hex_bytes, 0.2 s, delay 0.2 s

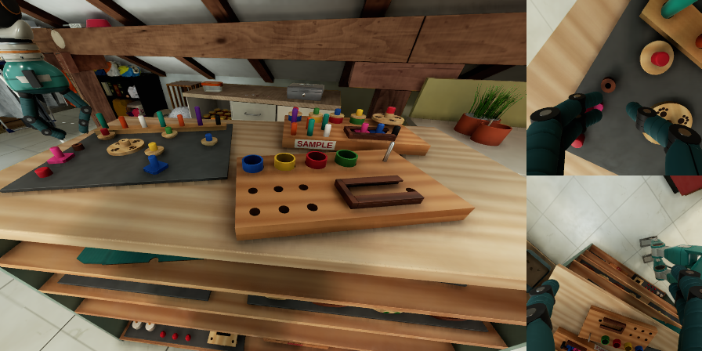R 386 -96 -123, -1 100 1, -85 0 -53, 126, tips 0 -75 146, 12 74 147, -12 74 147. L -484 173 436, 1 100 0, 80 0 60, 27, tips 0 23 146, 12 -21 147, -12 -22 147. Base. Head 46 36. Camera 240, 0 59 81, 100 0 0

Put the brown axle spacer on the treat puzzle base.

80080080080080080000080080080080080080080080080080E7F880F800800800C91800800800800800800800800800800800800800800
